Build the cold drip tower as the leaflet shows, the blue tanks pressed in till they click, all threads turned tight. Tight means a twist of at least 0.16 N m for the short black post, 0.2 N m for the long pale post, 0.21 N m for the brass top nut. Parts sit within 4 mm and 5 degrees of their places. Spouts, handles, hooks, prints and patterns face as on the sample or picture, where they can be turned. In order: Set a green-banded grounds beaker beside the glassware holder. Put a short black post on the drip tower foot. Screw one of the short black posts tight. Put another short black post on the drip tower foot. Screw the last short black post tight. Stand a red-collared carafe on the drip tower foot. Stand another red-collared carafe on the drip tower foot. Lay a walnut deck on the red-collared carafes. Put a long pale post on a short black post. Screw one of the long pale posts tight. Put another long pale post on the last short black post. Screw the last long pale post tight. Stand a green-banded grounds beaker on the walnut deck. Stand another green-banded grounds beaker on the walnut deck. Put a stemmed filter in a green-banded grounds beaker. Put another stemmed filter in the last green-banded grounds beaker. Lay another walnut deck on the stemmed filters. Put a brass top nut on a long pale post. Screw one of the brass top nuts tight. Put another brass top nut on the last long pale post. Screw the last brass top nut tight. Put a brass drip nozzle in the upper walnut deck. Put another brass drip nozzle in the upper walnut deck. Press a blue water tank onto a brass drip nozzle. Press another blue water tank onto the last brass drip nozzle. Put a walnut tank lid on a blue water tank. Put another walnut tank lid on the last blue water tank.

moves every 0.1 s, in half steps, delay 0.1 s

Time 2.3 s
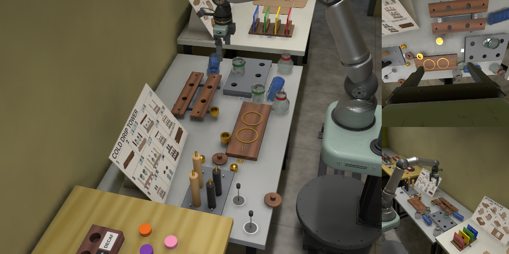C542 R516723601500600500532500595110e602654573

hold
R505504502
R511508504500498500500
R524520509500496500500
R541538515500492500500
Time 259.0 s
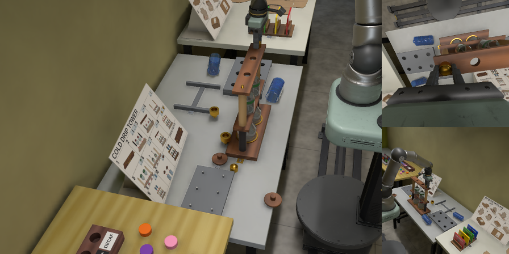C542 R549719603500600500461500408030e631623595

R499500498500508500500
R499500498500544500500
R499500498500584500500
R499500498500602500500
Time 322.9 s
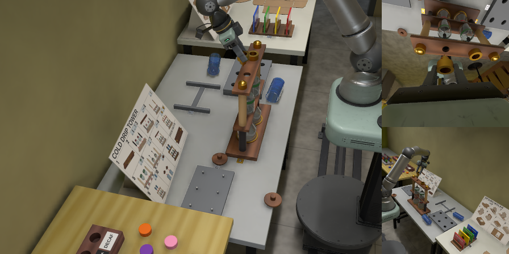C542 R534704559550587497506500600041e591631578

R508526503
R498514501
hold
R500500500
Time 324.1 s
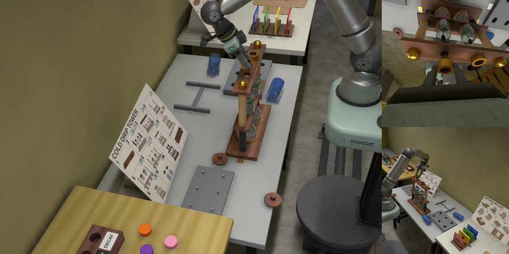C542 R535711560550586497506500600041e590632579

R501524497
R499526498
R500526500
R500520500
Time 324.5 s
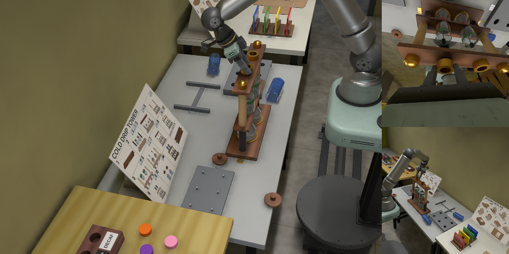C542 R535717559550586497506500600041e588633580

R500514500
hold
hold
R501504502500500500517
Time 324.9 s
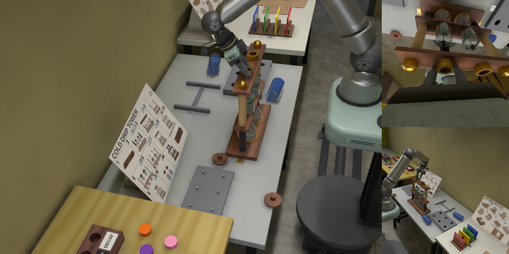C542 R535719559550586497506500600041e587633580

hold
hold
hold
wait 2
R500488500
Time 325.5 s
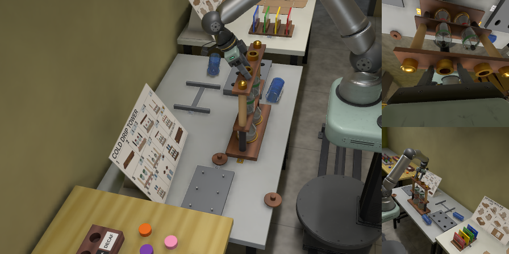C542 R536719560550586497506500600058e587633580

R502474504501496502500
R511460521500488504500
R523454544499480509500e553470501
R538460568498474512500
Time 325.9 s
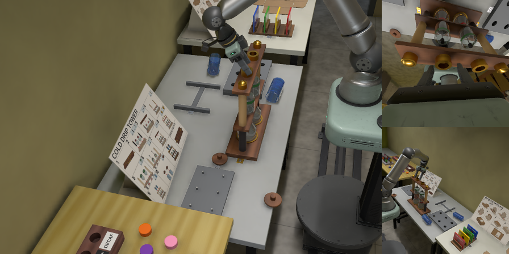C542 R537713563548588500500500600058e595629579

R550472585498472512500
R555482592500472511500
R555490592499474509516
R553494593498476510500
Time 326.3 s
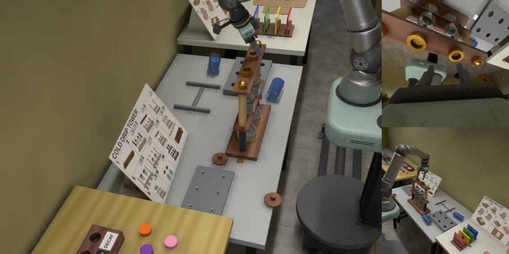C542 R548707582539592508479500598059e612621576

R554498594498476510500
R555506592498474510500
R552516591496472511500
R551530587494470511500
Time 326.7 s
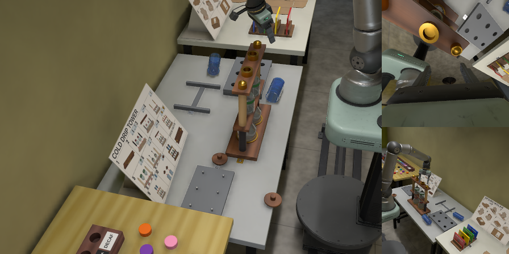C542 R560708602529595512461500592074e624618570

R546546581494468511500
R539564570494466511500
R532580558492466512500
R525592544492468512500
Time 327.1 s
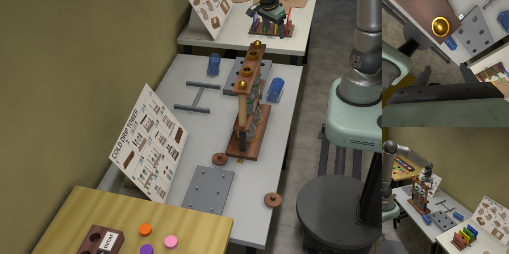C542 R570720619518598513439501579074e626618572

R515600530493470509500
R507604517492470508500e482518573
R503606507492472508500
R501606502492476508500
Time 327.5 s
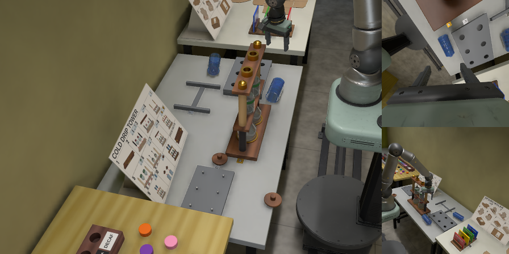C542 R573743625508599509422501563074e622622587

R497606499492476508500
R497606499492476506500
R499604498492478506500
R498592496493480505500
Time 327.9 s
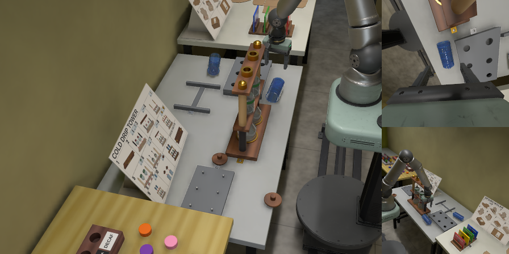C542 R573766625502600503412500548074e613632606

R498572496494484502500
R499550498496492502500
R500532500
R503514501
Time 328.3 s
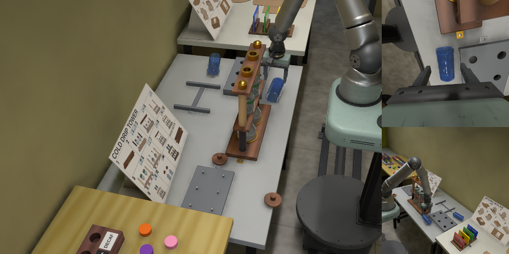C542 R573781625500600500408500539074e607640614

hold
R500500500
hold
R500502500
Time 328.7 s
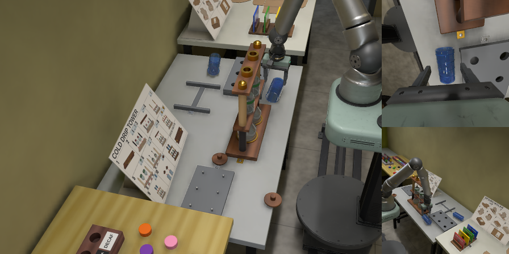C542 R573782625500600500408500539074e606640614

R500512500
R500524500500498500500
R498540501
R498552501
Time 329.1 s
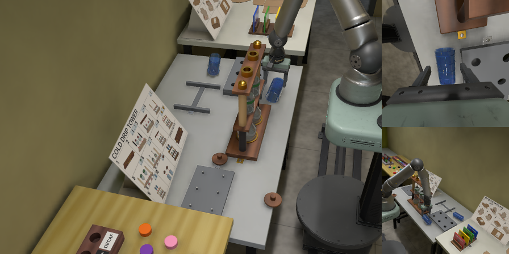C542 R573788625500600500408500539074e602644615

R500556500
R502550499
R500536500
R500524500
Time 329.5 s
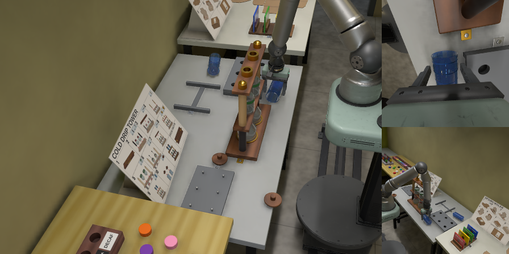C542 R573798625500600500408500538074e593652618

R500512500
hold
hold
R500500500500500500460
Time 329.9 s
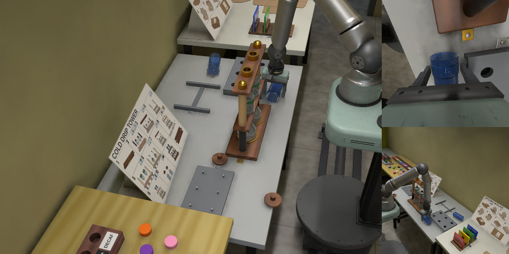C542 R573800625500600500408500538074e591653618

R500500500500500500460
R500500500500500500460
R500500500500500500490
R500500500500500500490
R500500500500500500490
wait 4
R500486500
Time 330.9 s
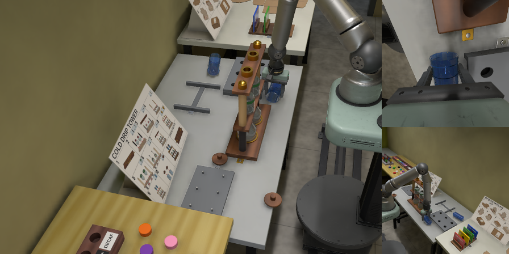C542 R573800625500600500408500538060e591653618

R499472498
R499454498494498502500
R499436498487494506500
R501414497479488507500e634468534
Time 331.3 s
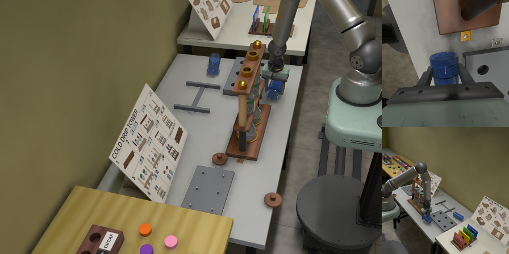C542 R572792624499600497407500537060e605647621

R499400494473486509500e639472525
R497392493470484511500
R497388493467484510500
R499386492467484510500
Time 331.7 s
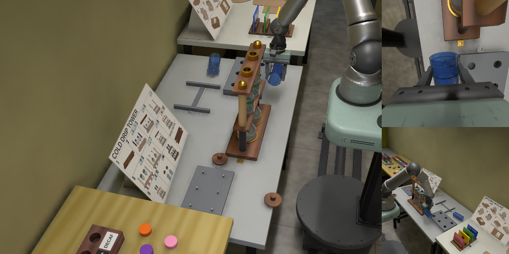C542 R572770623494597477404500527060e633642624

R499386492466484508500
R501386491467484505500
R499386492467484505500
R498384490466484506500
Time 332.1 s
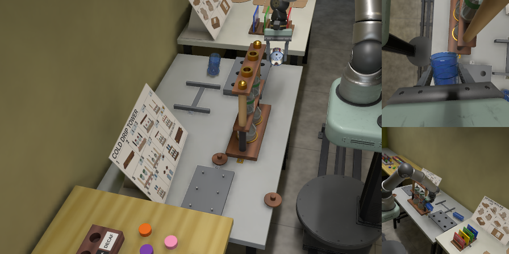C542 R572745621493588454401500515060e645640622

R497384488465482504500
R493386483464482502500
R488390477465482500500
R482394469465482500500
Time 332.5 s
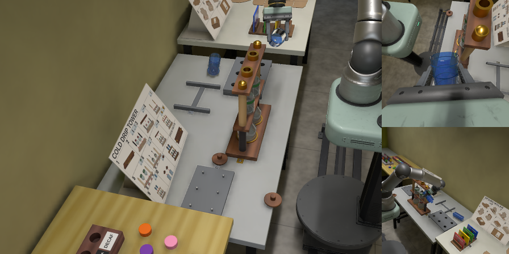C542 R571720618498574432400500502060e647641623

R475400463463484501500
R469406454464484498500e475532533
R464412448465482495500
R456418438465482495500
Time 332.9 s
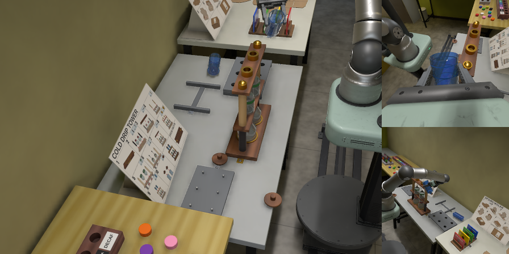C542 R565699609509554416401500490060e641646628

R448426431465484495500
R445438428465484494500
R445446428466484493500
R447456432468484492500
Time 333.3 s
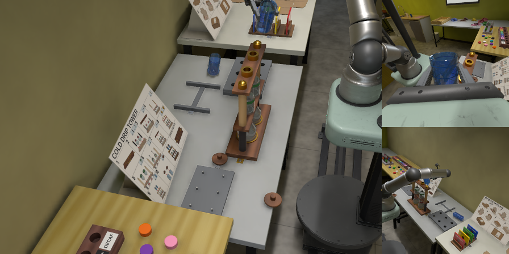C542 R554683594523529407403500476060e626652632

R454470439467484490500
R465496454469486489500
R476518469474488490500
R489528485484492494500
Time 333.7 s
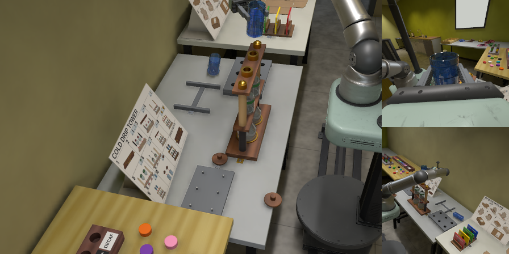C542 R545679582535505407406500465060e612662636

R496528495
R502516499498500501500
hold
hold
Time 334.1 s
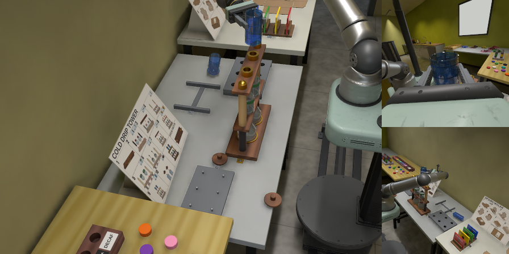C542 R544684580538500407407500462060e610665637

hold
R501512502
R501524502
R500530500
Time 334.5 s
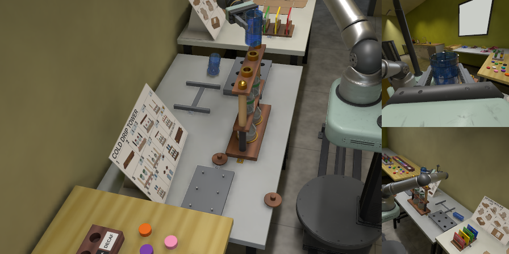C542 R544686581538500407407499462060e610666638

R502530499
R502526499
R500520500
R500518500
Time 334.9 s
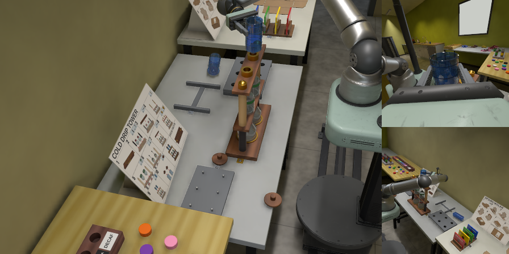C542 R544692581538500407407499462060e609669639

R500516500
R500514500
R500512500
R500508500
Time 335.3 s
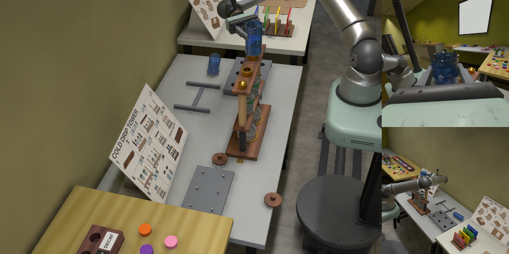C542 R544696581538500407407500462060e609671640

hold
hold
R500506500
R500510500
R500512500
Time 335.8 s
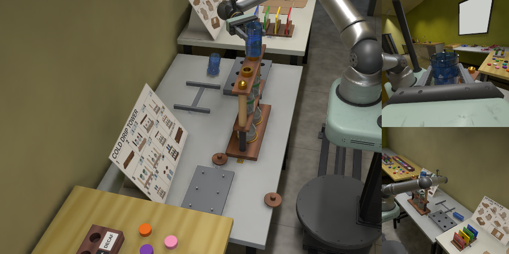C542 R544696581538499407407499462060e609671640

R500516500
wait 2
R500508500
R500502500
R500496500
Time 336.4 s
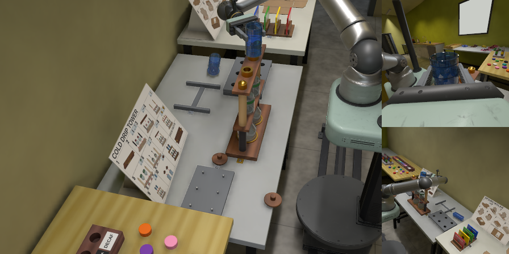C542 R544696581538499407407499462060e609671640

R500490500
hold
R500494500
R500496500500500500500
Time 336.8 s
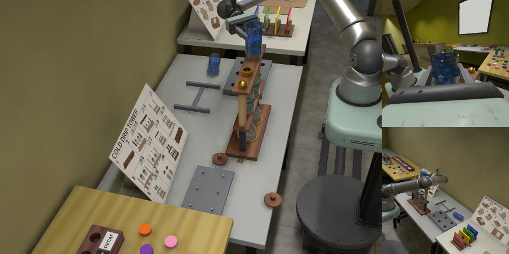C542 R544695581538500407407500462060e609670640

hold
hold
R500502500
R500506500
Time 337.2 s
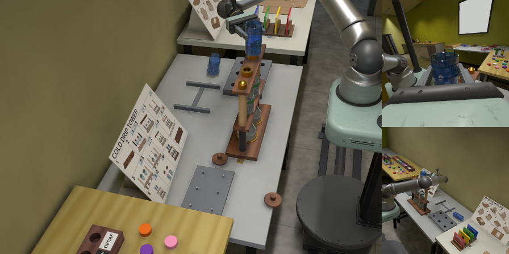C542 R544695581538500407407500462060e609670639

R500506500
R500506500
hold
hold
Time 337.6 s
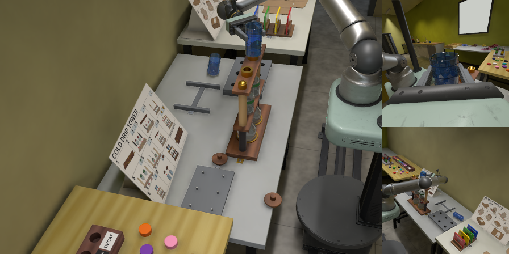C542 R544696581538500407407500462060e609671640

R502502499500500500516
hold
R500500500
hold
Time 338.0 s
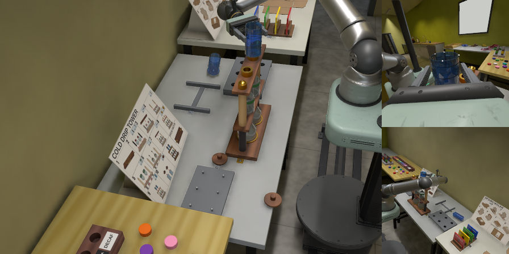C542 R544696581538500407407500462076e609671640

hold
hold
R500488500
R500474500503502501500
R499452503509504505500
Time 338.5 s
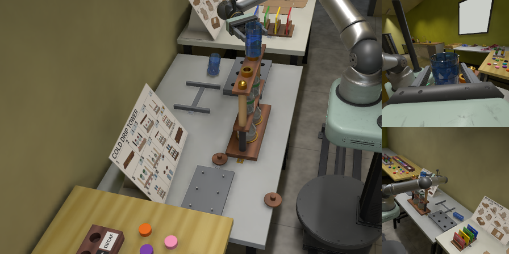C542 R544694581537500407407500463076e610669639

R496436506515506509500
R492430517521510513500
R487436530526512515500
R481460543529512516500
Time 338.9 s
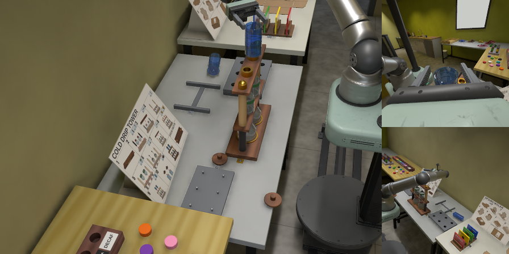C542 R543681584531515406405497468076e614657633

R478488555528514514500
R474520570528514514500
R470546578530514513507
R469564579526512510500
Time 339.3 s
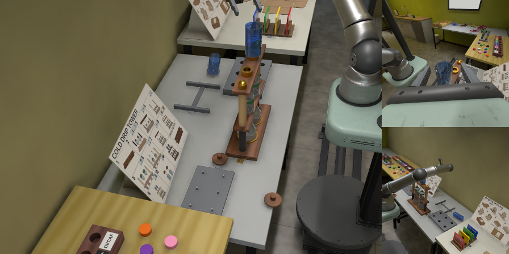C542 R538681597518539410403492477077e615654631

R472572575524512509500
R473578575523512508500
R473578573521510508500
R473578573521510508500
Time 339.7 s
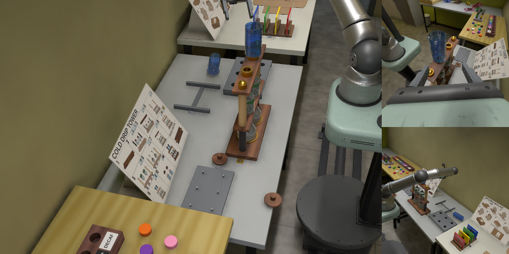C542 R531697614507556417402489484083e612660635

R473580575522512506500
R473578575522512506500
R473578573522510506500
R473576575522510506500
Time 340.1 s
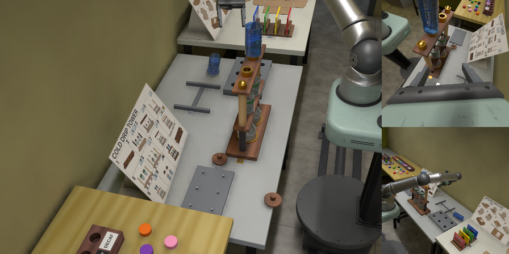C542 R525714631498568427401486490083e608667637

R473576575522512506500
R473578575522512506500
R473576575522512506500
R473576575522512506500
